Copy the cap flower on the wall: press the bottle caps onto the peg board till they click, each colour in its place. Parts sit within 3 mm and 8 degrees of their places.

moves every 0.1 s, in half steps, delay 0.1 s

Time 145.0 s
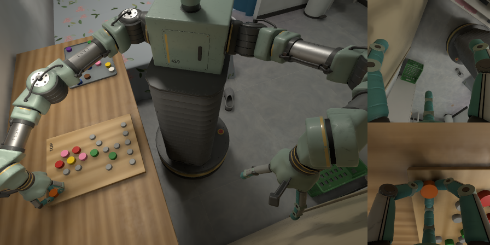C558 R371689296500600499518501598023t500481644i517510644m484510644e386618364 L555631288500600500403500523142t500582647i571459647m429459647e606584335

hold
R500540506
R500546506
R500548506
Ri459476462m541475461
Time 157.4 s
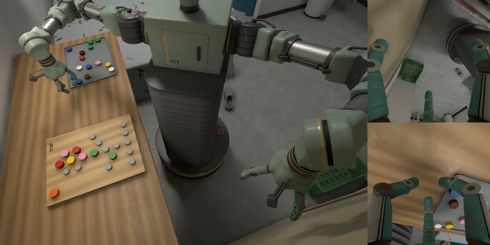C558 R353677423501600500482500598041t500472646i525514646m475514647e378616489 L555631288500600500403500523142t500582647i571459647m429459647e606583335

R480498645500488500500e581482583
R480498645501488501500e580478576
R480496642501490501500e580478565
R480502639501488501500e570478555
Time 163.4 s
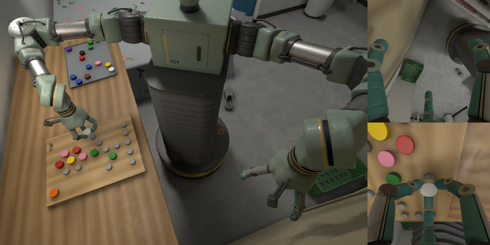C558 R392678356500600500518500598026t500479646i518510646m482510646e358605416 L555631288500600500403500523142t500582647i571459647m429459647e606583335

Rt500509496i489493494m511493495
R501498501
R503506503
R506520503
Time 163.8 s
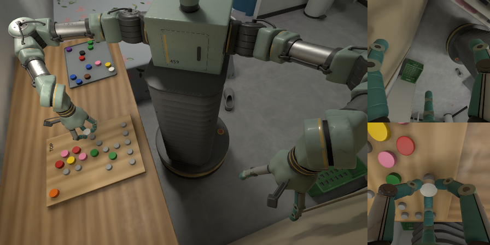C558 R392679356500600500518500598026t500479646i518510646m482510646e358605416 L555631288500600500403500523142t500582647i571459647m429459647e606583335

R506534503
R506540503
R501538501
R500532503
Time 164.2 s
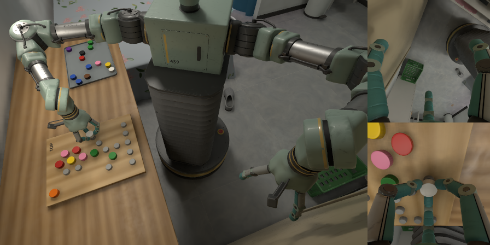C558 R393685356500600500517500598026t500479646i518510645m482510646e358607414 L555631288500600500403500523142t500582647i571459647m429459647e606583335

R500524503
R501514501
R501508501
hold
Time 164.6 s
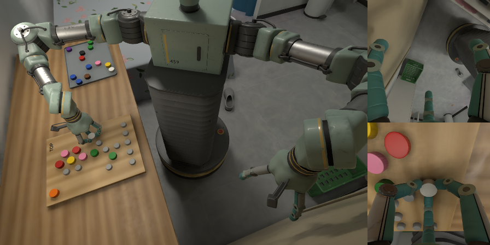C558 R393688356500600500518500598026t500479646i518510645m482510646e358609414 L555631288500600500403500523142t500582647i571459647m429459647e606583335

hold
hold
R500504503t500519490i478486486m522487486
R500508503t500531481i464479471m536479471
R500514503t500536474i459476461m541476461
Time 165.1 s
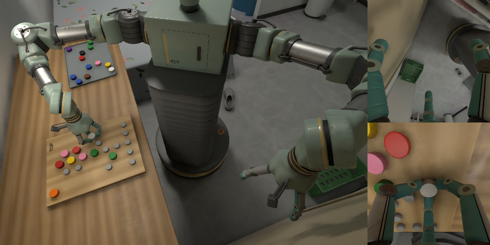C558 R393689356500600500518500598024t500480645i518510645m483510645e358609414 L555631288500600500403500523142t500582647i571459647m429459647e606583335

R500518503
R500524503
R501528504t500534476
R501528504t500533477i459476462m541476461
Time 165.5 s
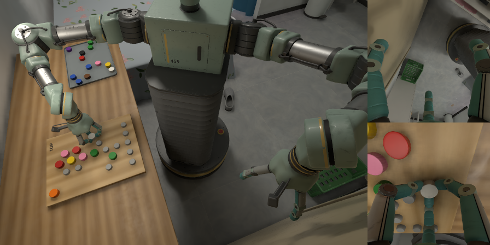C558 R393689356500600499518501598023t500481644i518510644m484510644e358609414 L555631288500600500403500523142t500582647i571459647m429459647e606583335

hold
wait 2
R498518504t500518491i475486485m524486485
R498510504t500499500i499499500m501499500
R498504504t500498500i501500500m499500500
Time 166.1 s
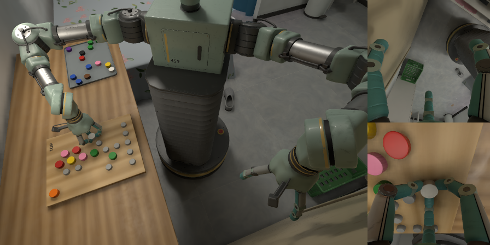C558 R393689356500600500518500598024t500481644i518510644m484510644e358609413 L555632288500600500403500523142t500582647i571459647m429459647e606583335

R500500503t500498500i502501500m498501500
R500498503t500497500i502501500m498501500
R501490504t500499500i500500501m500500501
R500472506t500498500i501500500m499500500
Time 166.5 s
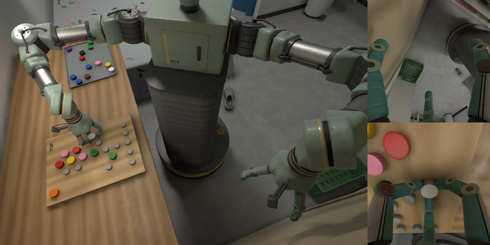C558 R393689356500600500518500598029t500478644i520512644m481512644e358609413 L555632288500600500403500523142t500582647i571459647m429459647e606583335

R497452511t500500501i500500501
R483436535t500501500
R465432565t500500501i501501500m498501500
R450446596t500497501i502501501m496502502
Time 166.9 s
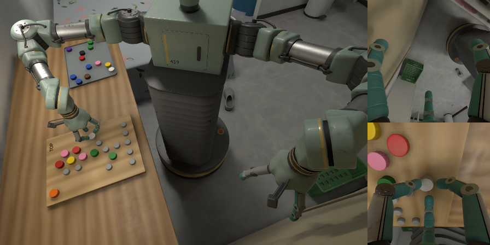C558 R390681360500600500518500598030t500477645i521512645m481512644e357607421 L555632288500600500403500523142t500582647i571459647m429459647e606583335

R440466617t500496502i503502501m496502502
R434484625t500496501
R432494629t500497501i502501501m498501501e522546658
R432498629e535556651
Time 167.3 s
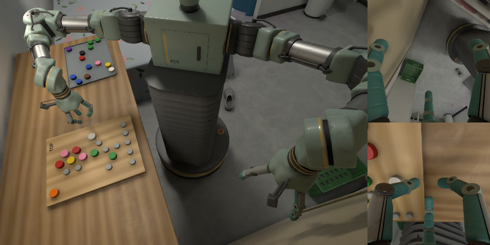C558 R381677377500600500518500598037t500473646i523513646m477514646e357610440 L555631288500600500403500523142t500582647i571459647m429459647e606583335

R434498628e545556647
R434498628m499500500e554544639
R434498628t500499500e560528628
R432500629e564514621
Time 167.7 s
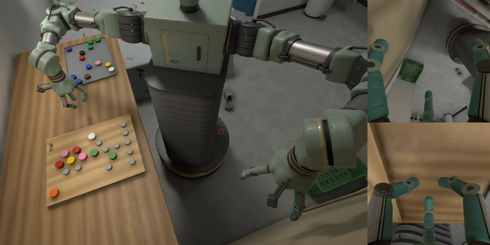C558 R369677400501600499518500598040t500472646i524514647m476514647e366620471 L555631288500600500403500523142t500582647i571459647m429459647e606584335

R432498629e567506610
R432498629e568498598
R432496629e568492590
R432498629e563484576
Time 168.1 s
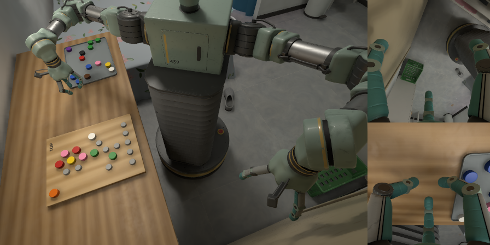C558 R359677418501600500518500598040t500471646i524514647m476514647e375621485 L555631288500600500403500523142t500582647i571459647m429459647e606583335

R434498628e559482566
R435502627e552486553
R437508620
R449516597
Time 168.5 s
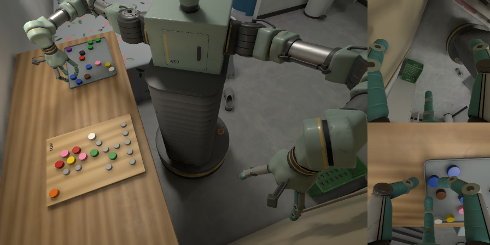C558 R348677439501600500518500598040t500471646i524514647m476514647e386619497 L555631288500600500403500523142t500582647i571459647m429459647e606584335

R464524572
R482520542
hold
hold
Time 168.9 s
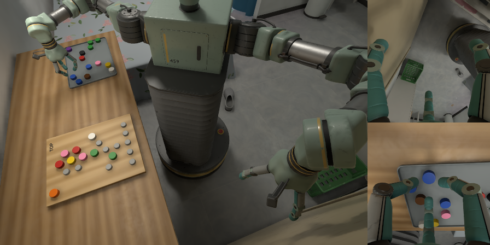C558 R342681451500600500517500598040t500471646i524514647m476514647e391618501 L555631288500600500403500523142t500582647i571459647m429459647e606583335

hold
hold
R501516499
R503534497
R503548497e497530494
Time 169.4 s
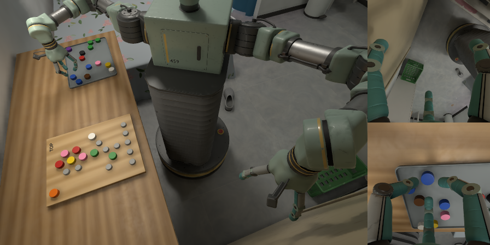C558 R342683451500600500518500598040t500471646i524514647m476514647e390619501 L555631288500600500403500523142t500582647i571459647m429459647e606583335

R501548499t500504500i496498500m503498500e497530494
R503538500t500505500m504497500e497526494
R501526501i496498500e500518497
R501514501t500505500i496497500m504498500
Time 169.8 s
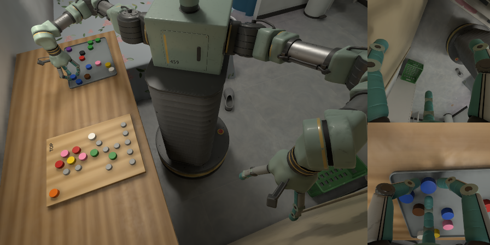C558 R342691450500600500517500598033t500476646i521512647m479512647e390624500 L554631288500600500403500523142t500582647i571459647m429459647e606584335

R501508501t500505500i496498500m504498500
R501502501t500502499i497498499m503498499
R501498501t500505497i492496496m508496496
R501496501t500508496i487493493m513493493
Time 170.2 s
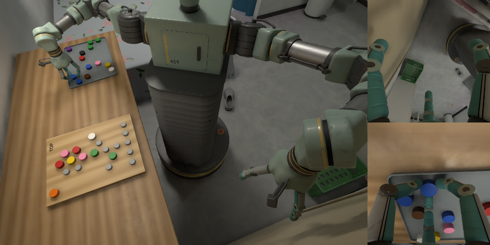C558 R342692450500600500518500598028t500478646i519511647m481511647e390624500 L555631288500600500403500523142t500582647i571459647m429459647e606584335

R501490501t500510496i487492493
R503472500i488493494
R507452496
R521430475e492472497
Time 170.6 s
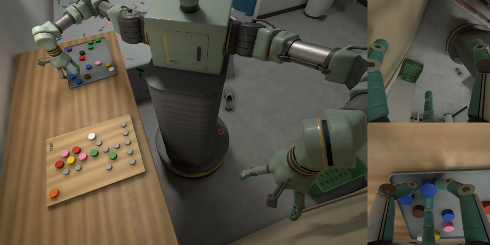C558 R342689450500600500518500598026t500479646i518510646m482510645e390622501 L554631288500600500403500523142t500582647i571459647m429459647e606584335

R537420449500498500500
R558432418
R571454398
R581476385e453508456
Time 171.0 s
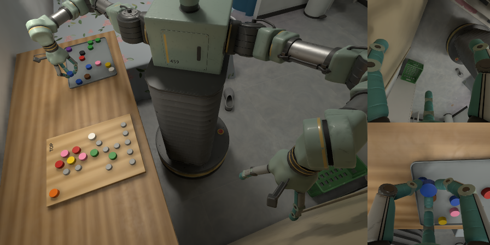C558 R349678439500600500517500599026t500479646i518510646m482510645e387618498 L555631288500600500403500523142t500582647i571459647m429459647e606584335

R587488382e444514440
R589494381e438520432
R589496384e433516417
R590498383e428508403
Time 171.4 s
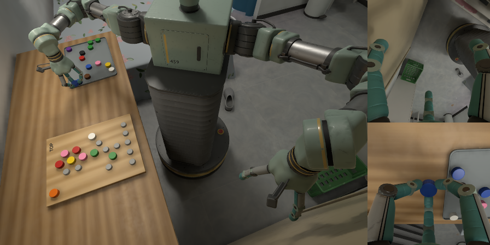C558 R363677419500600500517500599026t500479646i518510646m482510645e378621488 L555632288500600500403500523142t500582647i571459647m429459647e606584335

R591496384e427504390
R591496384499498499500
R591496384
R593496385
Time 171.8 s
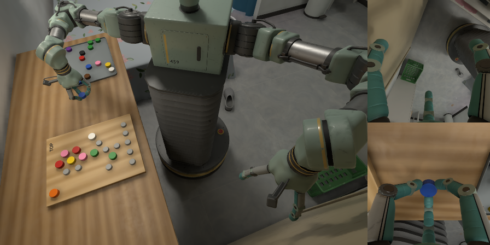C558 R378677400500600500516500599026t500479646i518510646m482510645e366620469 L555631288500600500403500523142t500582647i571459647m429459647e606584335

R594498387
R594498387
R594496387500500500500
R595496388
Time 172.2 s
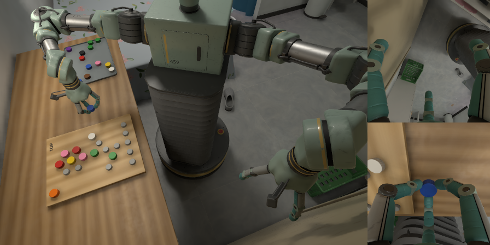C558 R391677383500600500515500599026t500479646i518510646m482510645e358613449 L555631288500600500403500523142t500582647i571459647m429459647e606584335

R598496388e508442304
R600498390e524452310
R600498390
R600498390
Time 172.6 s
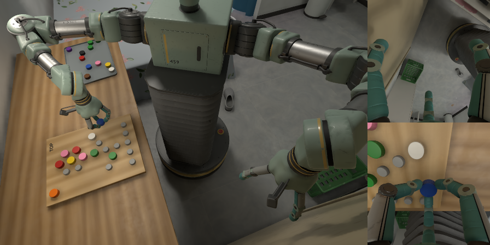C558 R408677362500600501515499599026t500479646i518510646m482510645e359601409 L555631288500600500403500523142t500582647i571459647m429459647e606583335

R601498391497498500500
R601498391
R601498394
R600498396
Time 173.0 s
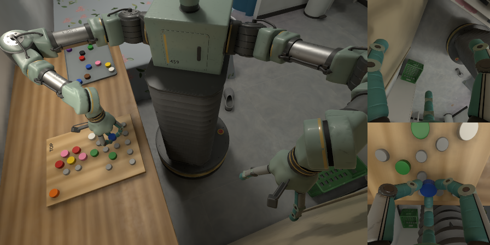C558 R425677344499600501515500599026t500479646i518510646m482510645e370600384 L555632288500600500403500523142t500582647i571459647m429459647e606583335

R595500400e584502385
R580506416e575506408
R561508437e560508433
R538508464e535508461
